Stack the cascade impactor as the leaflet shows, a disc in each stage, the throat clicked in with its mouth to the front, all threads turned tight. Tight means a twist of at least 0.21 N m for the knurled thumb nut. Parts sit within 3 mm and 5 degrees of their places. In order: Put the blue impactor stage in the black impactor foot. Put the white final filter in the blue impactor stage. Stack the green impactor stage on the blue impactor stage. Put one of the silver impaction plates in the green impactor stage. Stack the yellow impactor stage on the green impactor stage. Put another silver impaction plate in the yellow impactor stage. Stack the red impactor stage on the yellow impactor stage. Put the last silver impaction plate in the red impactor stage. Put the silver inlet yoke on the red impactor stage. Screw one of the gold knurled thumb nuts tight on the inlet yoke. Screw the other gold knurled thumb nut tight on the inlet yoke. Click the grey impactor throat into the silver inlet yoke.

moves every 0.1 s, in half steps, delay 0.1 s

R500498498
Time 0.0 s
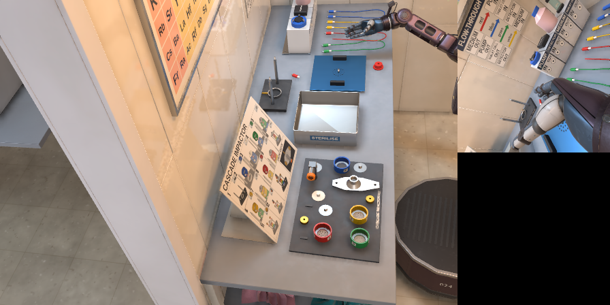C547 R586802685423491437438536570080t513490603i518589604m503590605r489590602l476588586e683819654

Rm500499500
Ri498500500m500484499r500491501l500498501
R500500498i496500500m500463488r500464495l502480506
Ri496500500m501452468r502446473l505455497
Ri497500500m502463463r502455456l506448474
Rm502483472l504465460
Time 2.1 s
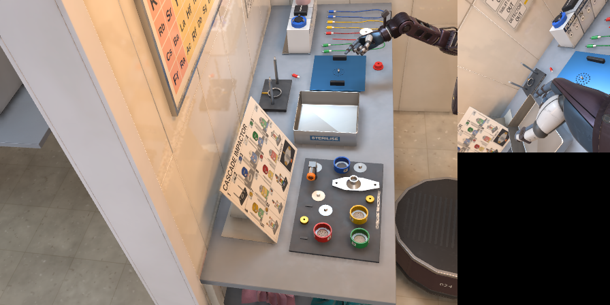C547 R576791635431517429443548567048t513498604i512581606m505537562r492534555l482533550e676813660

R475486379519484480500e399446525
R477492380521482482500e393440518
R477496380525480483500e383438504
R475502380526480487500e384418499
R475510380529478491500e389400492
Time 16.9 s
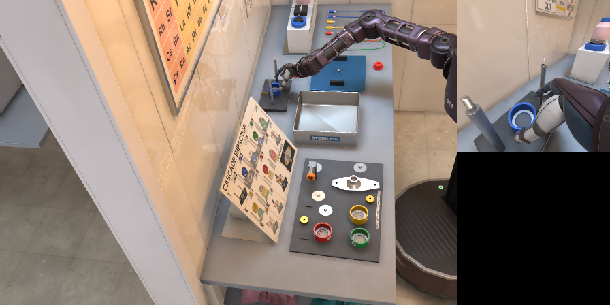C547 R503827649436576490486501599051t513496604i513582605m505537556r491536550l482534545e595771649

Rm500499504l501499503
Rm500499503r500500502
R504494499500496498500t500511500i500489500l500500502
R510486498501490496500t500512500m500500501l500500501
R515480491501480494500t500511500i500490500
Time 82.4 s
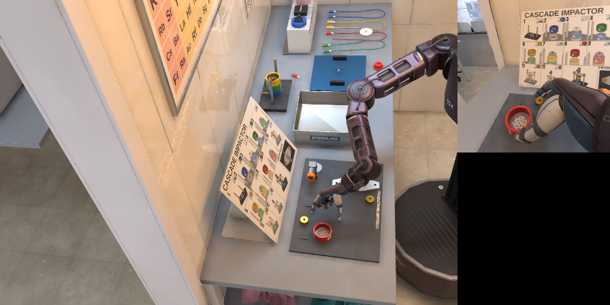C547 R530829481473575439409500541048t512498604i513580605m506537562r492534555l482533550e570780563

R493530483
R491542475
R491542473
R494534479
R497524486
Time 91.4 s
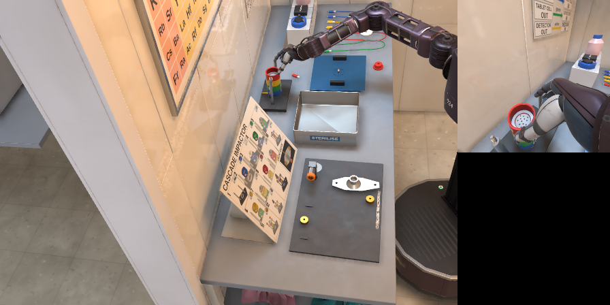C547 R503806649433574490486501599049t513497605i512582605m506537561r491534554l482533549e600766652

R519484480501484494500i500490500
R524484457502476491500t500509500i500489500
R529492429502472489500t500509500i500489500
R532500409504470489500t500508500i500489500
R531506396504470489500t500508500
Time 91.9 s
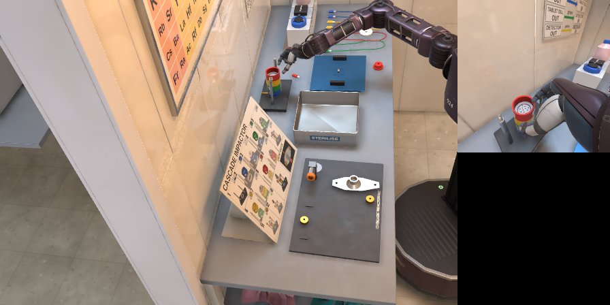C547 R508804641440578481471501596026t513512605i513564606m506537562r491534556l482533550e603765655

R531510392504470491500t500500499i500496499
R529512393504470491500t500507499i501490498m500500499r500500499l500500499
R528516391504470491500t500502499i500497499m500500501r501500500l501500500
R528518391504470491500t500509499i500493499m500500499r500500499l500500499
R527518393505468493500t500502500i499504501m500500501r500500501l500500501
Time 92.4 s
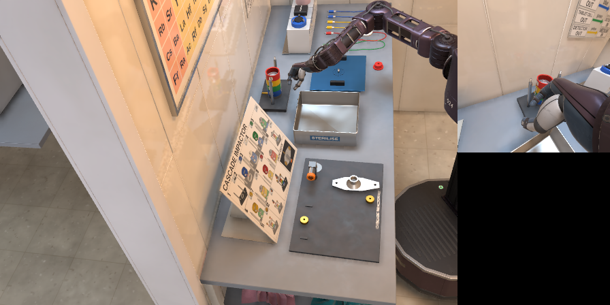C547 R516806617452583471450500586014t513519604i513554605m506537562r491534555l482533550e600766653

R527518393505468493500t500505499i500497499m499500500r499500500l500499500
R525522394507470493500t500498501i500505501l500500501
R524524392507470493500e450486461
R523526394507470493500e449482455
R522526392507468495500e450492450
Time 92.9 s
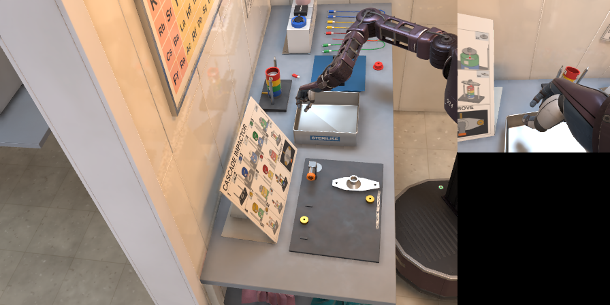C547 R523813587467588464427500568011t513522604i513555605m505537562r491534555l482533550e590767645

R521532394507468495500r501500500e451506446
R517534397507470495500
R517538397509470494500
R515540408509470496500
R511538429509470496500
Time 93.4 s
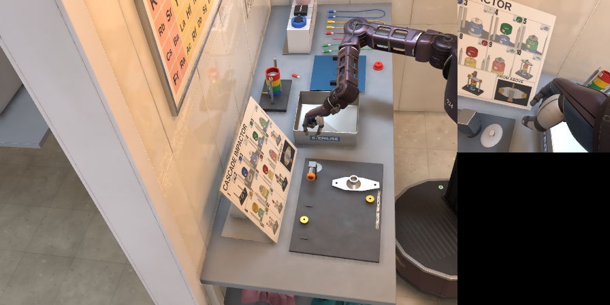C547 R528820563480591463412500548013t513521605i513557605m505537562r492534555l482533550e577767629

R507536452507476497500
R503530471506482499500
R499518486504490499500
hold
R502500500
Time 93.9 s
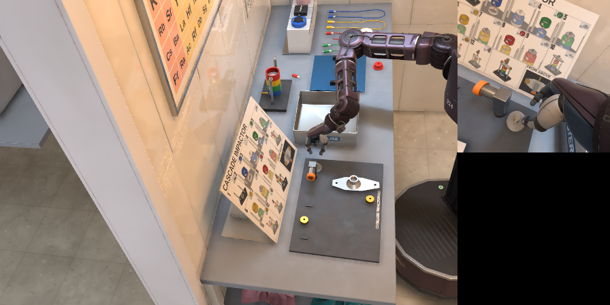C547 R530829549490594467404500529013t513521605i513557605m505537562r492534555l482533550e572771621

hold
hold
R501518496e497502493
R500536490
R499548486
R499550486
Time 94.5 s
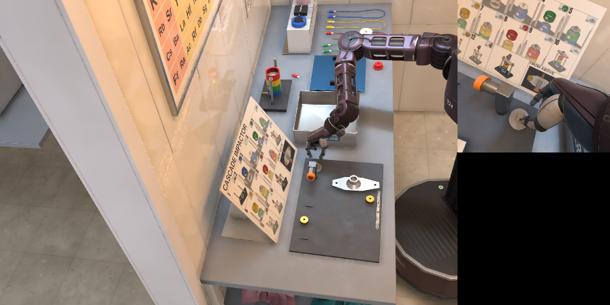C547 R530835548491594467404500528013t513521605i513557605m505537562r492534555l482533550e571772619

R500542488
R500528492
R501514496
hold
R502500498
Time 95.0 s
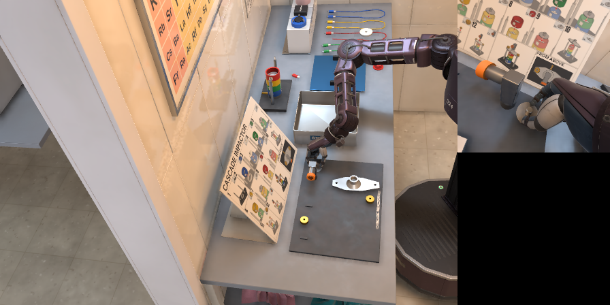C547 R529843546491594467404500528013t513521605i513557605m505537562r492534555l482533550e571778616

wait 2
Rt500506500i500495500
hold
Rt500506500i500495500
Rt500506500i500495500
Rt500505500i500495500
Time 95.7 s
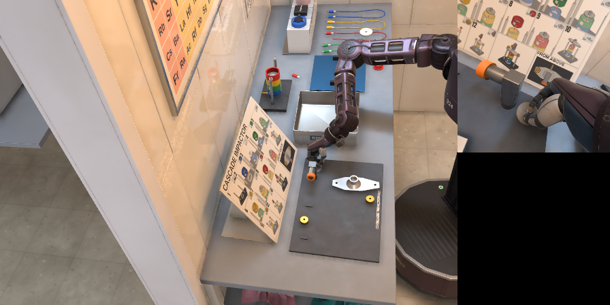C547 R529843546491594467404500528005t513527605i513552605m505537562r492534555l482533550e571778616

Rt499506500i500495500
Rt500504499i500496499
Rt501509497i502491497m500500499r500500499l501500499
Rt502515494i503486494m501500497r500500497l501500498
Rt502516494i503485494
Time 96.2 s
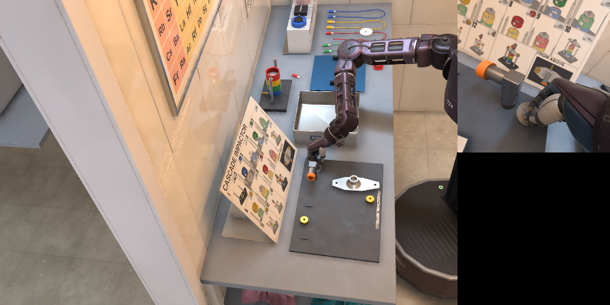C547 R529843546491594467404500528001t513529605i513549606m505537562r492534555l482533550e571778616

R502486502500502502500t501517494i502484494m500500497l501500498
R503462506500506502500m500500497r500500498l500500498
R504440522500510500500t502516494r500500498l500500498e504464522
R506426544500514500500t503516494m500500497r500500498l500500498
R507422568500518500500
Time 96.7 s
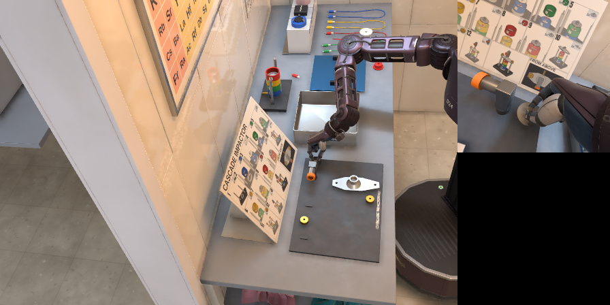C547 R530835549489594468406500533000t512530605i513549606m505537557r492534551l482533547e571774618

R506424584500518500500m500500498r499500498l500500498
R500430596500520500500m500500498r499500498
R497438600500520500500e551470574
R491446603500522500500e551476566
R485452607500524500500m500501498r500501499l500501499
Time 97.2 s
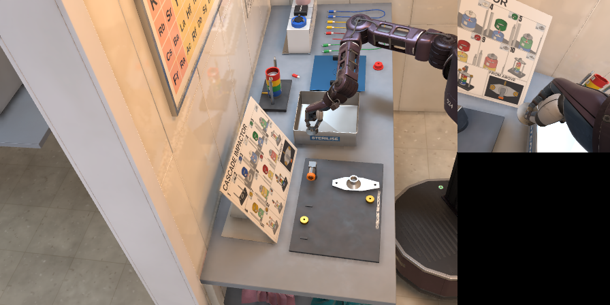C547 R529817572483594470413500549000t512530605i513549606m505537554r491533549l482533545e580766635

R480458608500524500500
R476462608502526500500
R471466607502528500500
R467472606502528500500t504516494r500501499l500501499
R463476605500526500500
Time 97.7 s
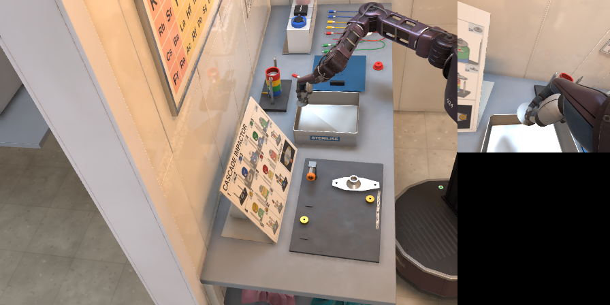C547 R523808600477594474426500567000t512531605i513549606m505538552r492534548l482534544e593763647

R461480607500526500500
R459482607500526502500
R459484607502524502500
R457486606502522500500
R455488604500522500500
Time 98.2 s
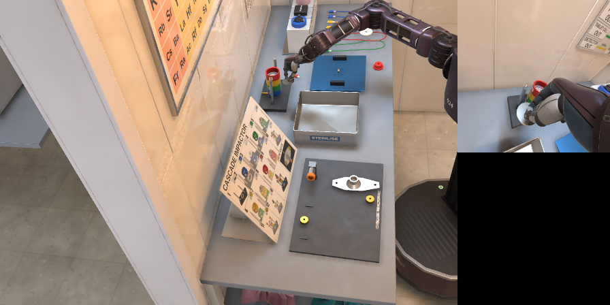C547 R512803628472594480442500582001t513531605i513549606m505538552r492535547l481535543e598763651

R457494594500520502500
R460498581502520502500
R466506557502518502500
R473512530502516502500
R483514509502510502500
